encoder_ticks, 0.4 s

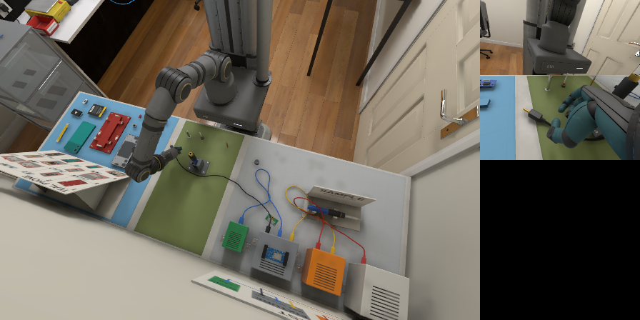R joints 7 51 -11 77 6 97 -143, 389 -108 35, -34 -33 -88, -69 72 0, 6, tips 15 26 90, 15 53 92, 6 36 63. Torso joints 500. Base. Camera 661 340 900, -34 -17 -92, -31 95 -7
2122,2634,1927,2928,2121,3155,423,6,15,26,90,15,53,92,6,36,63,500,0,0,2048

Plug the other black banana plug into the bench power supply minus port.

2120,2682,1904,2935,2120,3117,423,0,16,33,87,16,44,88,6,36,60,502,0,0,2048
